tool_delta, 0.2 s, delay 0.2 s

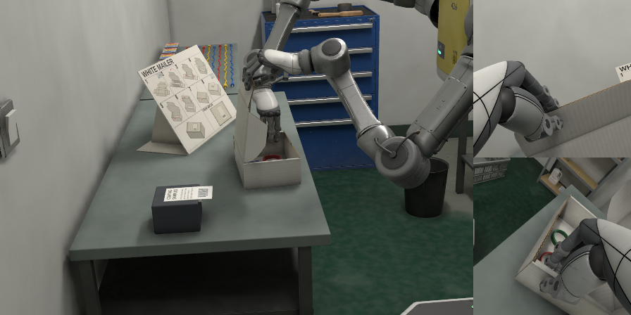R 70 639 1849, 0 100 0, 14 0 -99, 4, tips 16 36 134, 25 56 135, 6 57 135, -12 55 131. L 13 425 1688, -65 71 27, 75 65 9, 0, tips 18 -44 133, 25 -59 137, 7 -58 135, -11 -55 132. Base. Camera 1580, -2 35 94, 100 6 0

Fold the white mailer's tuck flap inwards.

R500500501500500500496t499536484i495479489m500497499r501491495 L495520512530499511500t501485494i498514494m500503499r500505498 B500500500
